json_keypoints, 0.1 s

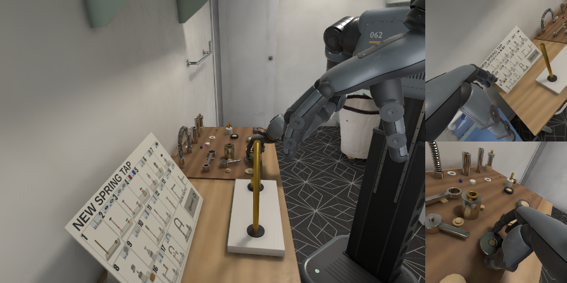R 348 -376 28, 30 -11 -95, -40 -92 -2, 27, tips 15 16 123, 26 74 125, 6 44 66, -13 41 58. L 699 213 421, 1 0 -100, -57 82 0, 96, tips 17 13 122, 29 -106 123, 6 -107 125, -18 -107 121. Base. Camera 983 374 570, -46 -78 -42, -85 53 -6
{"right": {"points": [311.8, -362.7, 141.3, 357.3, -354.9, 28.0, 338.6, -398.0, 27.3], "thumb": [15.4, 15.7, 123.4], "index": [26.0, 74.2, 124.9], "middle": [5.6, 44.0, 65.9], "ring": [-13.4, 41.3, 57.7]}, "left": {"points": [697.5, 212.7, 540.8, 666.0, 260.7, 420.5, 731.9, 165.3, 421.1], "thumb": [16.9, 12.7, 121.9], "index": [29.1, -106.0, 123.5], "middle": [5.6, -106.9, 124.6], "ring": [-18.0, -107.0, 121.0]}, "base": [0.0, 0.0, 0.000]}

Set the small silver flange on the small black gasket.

{"right": {"points": [312.0, -362.6, 143.1, 354.4, -361.8, 29.8, 341.7, -391.1, 29.3], "thumb": [19.1, 36.4, 119.4], "index": [24.0, 54.2, 119.8], "middle": [5.6, 43.9, 63.9], "ring": [-13.3, 41.5, 57.1]}, "left": {"points": [697.7, 212.6, 540.7, 666.2, 260.6, 420.4, 732.1, 165.2, 420.9]}}
